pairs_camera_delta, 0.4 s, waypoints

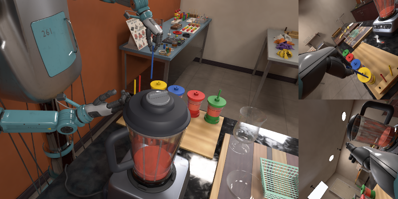R -97 -41 683, 60 -75 26, 71 36 -61, 0, tips 65 95 80, 23 80 105, 5 84 111. L 19 -241 979, -5 86 50, -82 -32 47, 0, tips 15 -38 124, 16 -55 125, 6 -44 63. Base. Camera 651, 5 -83 -56

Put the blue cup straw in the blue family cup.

R: position x=+1 y=+0 z=+0 thumb thumb_x=-1 thumb_y=+0 thumb_z=+0 index index_x=+0 index_y=+0 index_z=+0 middle middle_x=+0 middle_y=+1 middle_z=+0 | L: position x=+135 y=+18 z=-16 rotation rx=-15.1 ry=-2.1 rz=-1.9 thumb thumb_x=+1 thumb_y=-14 thumb_z=-5 index index_x=+2 index_y=+14 index_z=-5 middle middle_x=+0 middle_y=+0 middle_z=+0 | base forward=+0 left=+0 turn_left=+0.0
